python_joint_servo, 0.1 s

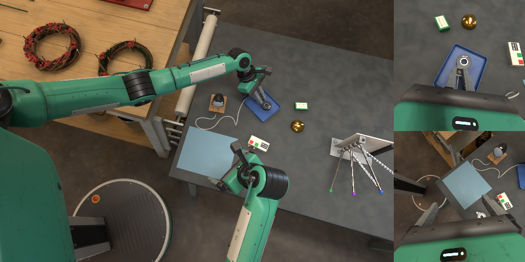R joints 52 18 -50 91 -102 97 -56, 567 2 1066, -22 46 -86, 91 42 -1, 110. L joints 51 12 -13 37 53 -66 114, 836 234 907, 37 -52 -77, -82 -57 -1, 14. Torso joints 788. Camera 428 -118 1850, 12 31 -94, 94 -35 0
right.servo_j([0.904, 0.310, -0.864, 1.588, -1.777, 1.686, -0.979])
right.gripper.move(0.110)
left.servo_j([0.884, 0.203, -0.234, 0.639, 0.931, -1.145, 1.988])
left.gripper.move(0.014)
torso.move(0.788)

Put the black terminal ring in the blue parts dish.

left.servo_j([0.888, 0.199, -0.233, 0.620, 0.931, -1.135, 1.976])
left.gripper.move(0.008)
